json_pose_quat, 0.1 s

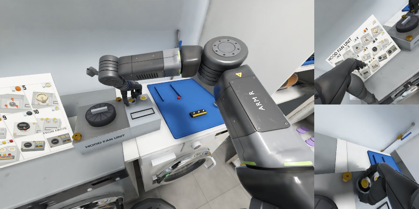R 562 -57 109, 0 0 -100, 80 -60 0, 52, tips 15 13 124, 24 80 126, 7 81 125, -10 40 66, -22 39 59. L 332 422 204, 0 0 -100, -100 9 0, 96, tips 15 12 123, 21 -106 124, 4 -106 125, -13 -107 122, -28 -104 102. Base. Head -20 35. Camera 140 -28 448, 69 -28 -67, -34 -94 5
{"right": {"position": [0.562, -0.057, 0.109], "rotation": [0.001, -0.894, -0.447, 0.000], "gripper": 0.052, "thumb": [0.015, 0.013, 0.124], "index": [0.024, 0.080, 0.126], "middle": [0.007, 0.081, 0.125], "ring": [-0.010, 0.040, 0.066], "little": [-0.022, 0.039, 0.059]}, "left": {"position": [0.332, 0.422, 0.204], "rotation": [0.000, 0.674, -0.739, 0.001], "gripper": 0.096, "thumb": [0.015, 0.012, 0.123], "index": [0.021, -0.106, 0.124], "middle": [0.004, -0.106, 0.125], "ring": [-0.013, -0.107, 0.122], "little": [-0.028, -0.104, 0.102]}, "base": [0.000, 0.000, 0.000], "head": [-0.350, 0.610]}

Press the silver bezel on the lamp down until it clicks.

{"right": {"position": [0.562, -0.058, 0.106], "rotation": [0.000, -0.894, -0.447, -0.001], "gripper": 0.050, "thumb": [0.015, 0.014, 0.124], "index": [0.024, 0.078, 0.126], "middle": [0.007, 0.079, 0.125]}}
